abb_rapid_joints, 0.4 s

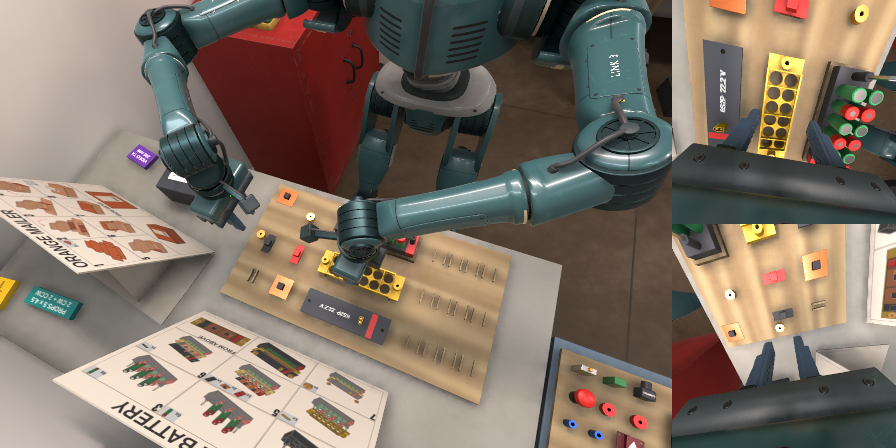R joints 85 50 -83 97 -92 93 -42, 481 -247 142, 0 1 -100, 100 -2 0, 28. L joints 95 11 -109 80 -77 69 -28, 474 -10 78, -6 -9 -99, -100 7 5, 66. Torso joints 398. Base. Camera 663 97 701, -37 -26 -89, -38 92 -11
T_ROB_R: MoveAbsJ [84.8,50.1,-83.4,97.4,-92.5,92.8,-41.9], vmax, fine, tool0;
T_ROB_R: g_MoveTo 27.8;
T_ROB_L: MoveAbsJ [94.5,10.5,-109.2,80.1,-76.9,69.3,-27.7], vmax, fine, tool0;
T_ROB_L: g_MoveTo 66.0;
Set_torso [398.1];
Set_base [0.0,0.0,0.0];

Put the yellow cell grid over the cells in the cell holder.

T_ROB_L: MoveAbsJ [95.0,7.3,-112.3,78.6,-80.3,69.8,-22.0], vmax, fine, tool0;
Set_base [-0.2,0.0,0.0];
